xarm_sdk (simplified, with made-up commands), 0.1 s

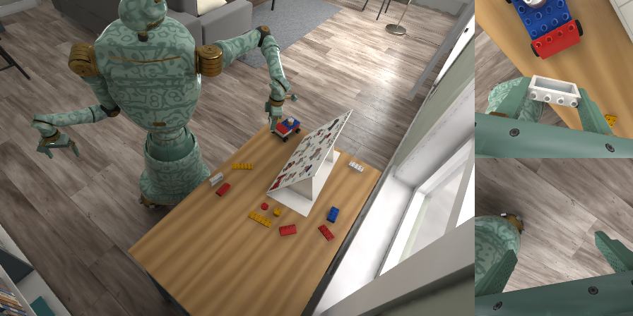R 194 -472 681, 1 0 -100, 5 -100 0, 110. L 174 527 850, 0 -1 -100, 100 -3 0, 63. Base. Camera 1102 230 1741, -62 10 -78, 9 99 6
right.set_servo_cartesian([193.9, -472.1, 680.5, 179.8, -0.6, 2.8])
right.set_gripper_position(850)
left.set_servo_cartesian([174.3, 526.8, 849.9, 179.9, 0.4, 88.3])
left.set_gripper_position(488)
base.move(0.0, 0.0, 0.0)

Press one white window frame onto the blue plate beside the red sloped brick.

right.set_servo_cartesian([194.0, -472.1, 680.6, 179.8, -0.6, 2.8])
left.set_servo_cartesian([164.6, 561.0, 859.2, 179.8, 0.4, 105.3])
left.set_gripper_position(409)
base.move(0.2, -0.1, 0.0)
